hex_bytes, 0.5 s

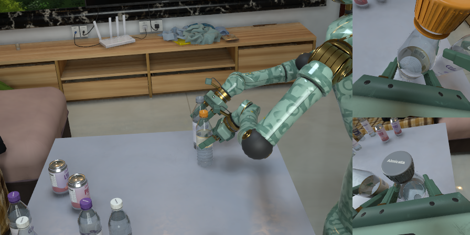R 37 847 1608, -76 58 -28, -34 1 94, 60. L 59 880 1493, -75 63 20, 26 2 96, 60. Camera 991, -2 46 89, 100 5 0

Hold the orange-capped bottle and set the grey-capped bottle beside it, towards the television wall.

7FB7FF7EB8008008003BD8007FF8008008008007A3
